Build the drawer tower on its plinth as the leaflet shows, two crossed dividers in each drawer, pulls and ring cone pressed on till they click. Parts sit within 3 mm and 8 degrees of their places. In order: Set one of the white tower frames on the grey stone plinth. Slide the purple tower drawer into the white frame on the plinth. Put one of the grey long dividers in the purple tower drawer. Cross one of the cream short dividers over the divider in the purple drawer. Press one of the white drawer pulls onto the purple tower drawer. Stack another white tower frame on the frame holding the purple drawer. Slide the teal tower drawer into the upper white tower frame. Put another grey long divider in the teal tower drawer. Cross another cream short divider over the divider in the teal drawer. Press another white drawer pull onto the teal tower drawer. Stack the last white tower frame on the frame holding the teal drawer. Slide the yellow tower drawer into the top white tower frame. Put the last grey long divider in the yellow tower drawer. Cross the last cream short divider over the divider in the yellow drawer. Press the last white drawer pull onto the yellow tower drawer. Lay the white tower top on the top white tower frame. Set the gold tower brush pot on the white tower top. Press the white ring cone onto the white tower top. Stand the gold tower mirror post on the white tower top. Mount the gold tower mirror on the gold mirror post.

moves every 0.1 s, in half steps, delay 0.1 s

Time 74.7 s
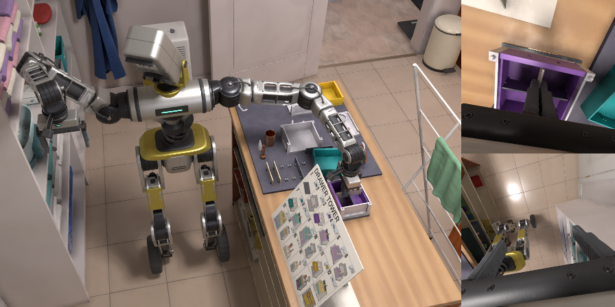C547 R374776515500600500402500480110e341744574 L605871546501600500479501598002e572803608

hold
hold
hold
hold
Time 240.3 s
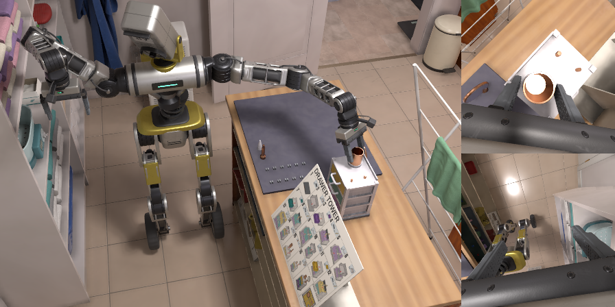C547 R367776552500600500402500480110e333744611 L612831556529590468426500433056e564802634

L500440500
L498434500500500500482
L492442506502500500500
L480460514504498502500
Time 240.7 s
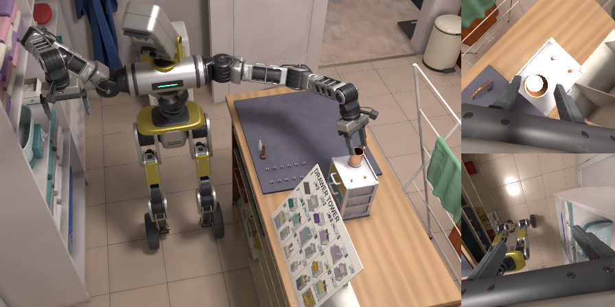C547 R367776552500600500402500480110e333744611 L612820556529590468426500433045e563799630

L462492530506496506500
L444522544510494510500
L430542556512494512500
L420548560514494514500
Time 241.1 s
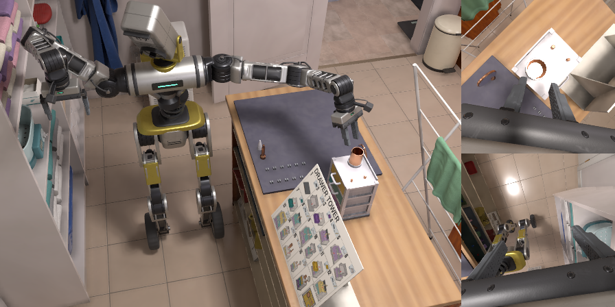C547 R367776552500600500402500480110e333744611 L604817562526593473428500431038e564799635

L416550562514492514500
L416548562514492516500
L416548564514492516500
L414550564514492516500
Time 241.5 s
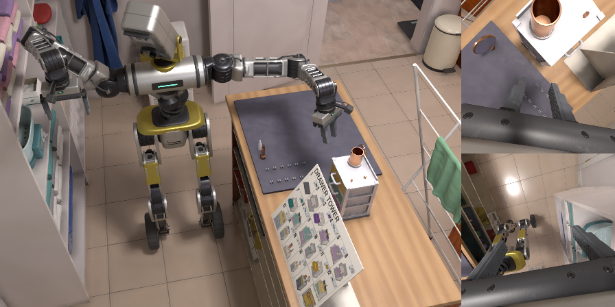C547 R367776552500600500402500480110e333744611 L587826574519597483432500427038e565800650

L414550564512492516500
L416548564512492516500
L414548564512494518500
L414548562512494518500e486484548
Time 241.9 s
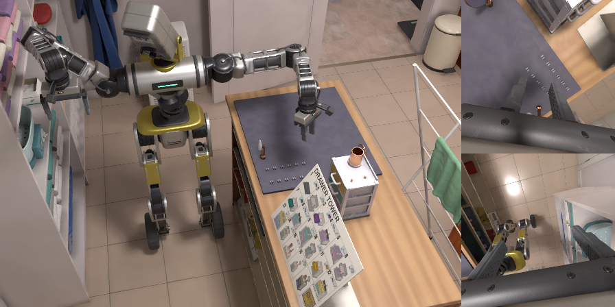C547 R367776552500600500402500480110e333744611 L570836588510599493436501423038e563796663

L414548562512492518500e486490542
L414546562512492516500
L414546562512492516500
L416546562512492518500
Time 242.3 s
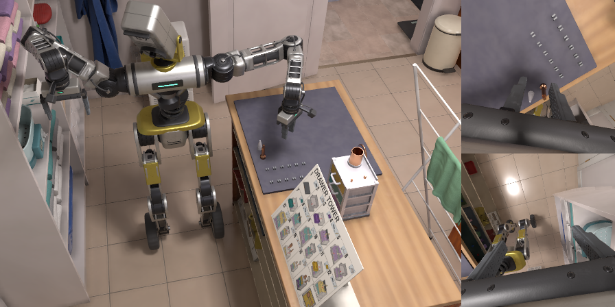C547 R367776552500600500402500480110e333744611 L552846601499600501440500420038e560793672

L416546562512492518500
L420546558510492516500
L436552546508494512500
L458556530506498510500
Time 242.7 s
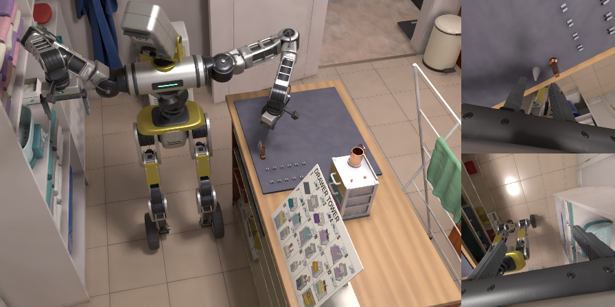C547 R367776552500600500402500480110e333744611 L535856614487599509445500417038e557789679

L480550514
L494540504500500502500
L500522500
hold
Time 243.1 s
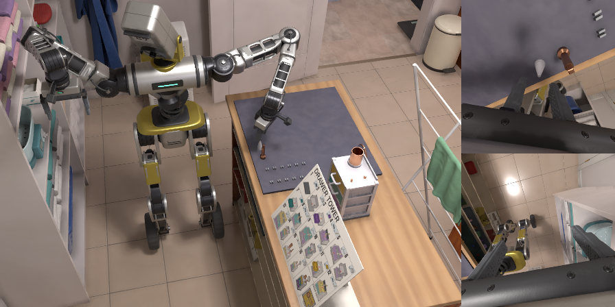C547 R367776552500600500402500480110e333744611 L529867618482598512446500416038e557788677

hold
L500520500
L500542500500498500500
L500556500
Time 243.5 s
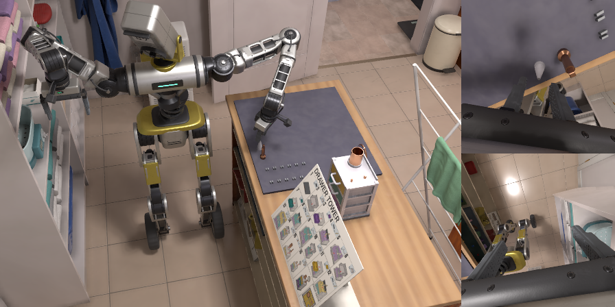C547 R367776552500600500402500480110e333744611 L529869618483598511446500416038e558789677

L502560500
L500550500
L500534500
L500516500
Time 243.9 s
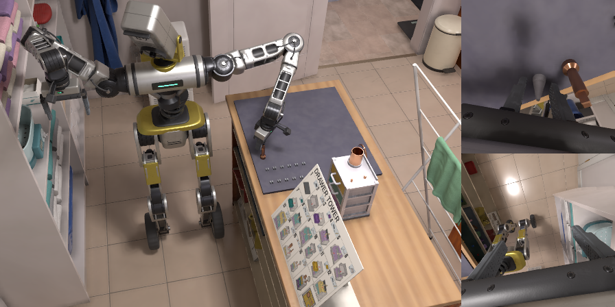C547 R367776552500600500402500480110e333744611 L529881619482598511446500416038e560791671

L500506500
hold
L500500500500500500462
hold
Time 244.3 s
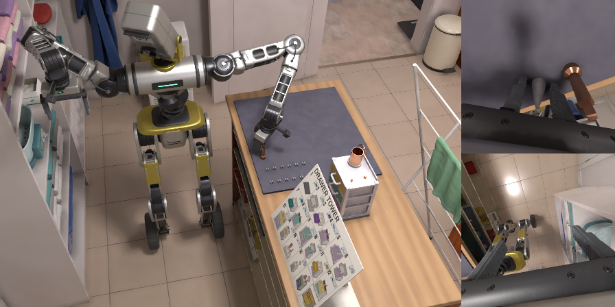C547 R367776552500600500402500480110e333744611 L529883618482598511446500416038e560792670

hold
hold
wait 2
L500482500
L500460500
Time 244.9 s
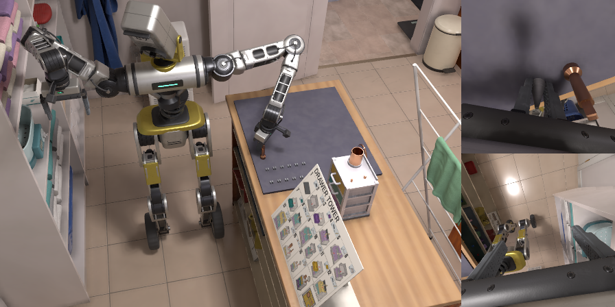C547 R367776552500600500402500480110e333744611 L529883619482598511446500416020e560792670

L500434500e484490532
L500418500
L500406500
L500400500
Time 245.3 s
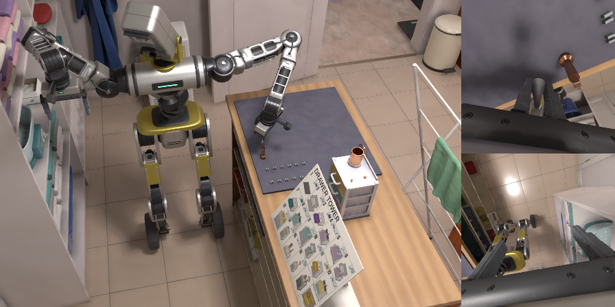C547 R367776552500600500402500480110e333744611 L529870618483598511447500416020e558790677

L500398500
L500398500
L500404500e498512510
L500414500
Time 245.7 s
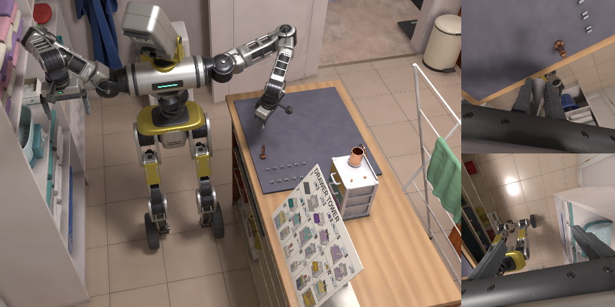C547 R367776552500600500402500480110e333744611 L529849618483598511446500416020e554787683

L500436500
L500458500
L500480498
L500494500
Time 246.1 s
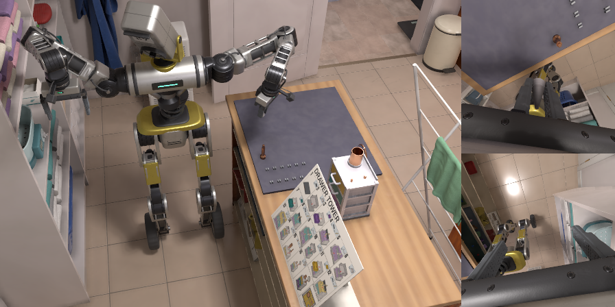C547 R367776552500600500402500480110e333744611 L529835619483598511446500416020e555789682

L500500500
hold
B502500500
B510500500
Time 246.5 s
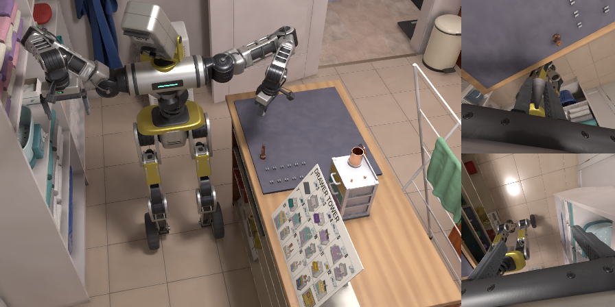C547 R367776552500600500402500480110e333744611 L529834619482598511446500416020e555789682

B524500500
B540500500
B550500499
B553500499
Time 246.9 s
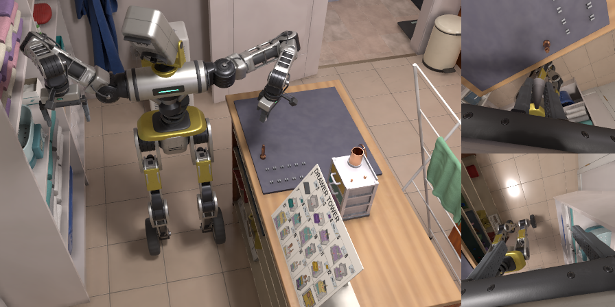C547 R369776541500600500402500480110e335744602 L531834607482598511446500416020e557789673

B548500499
B536500500
B519500500
hold
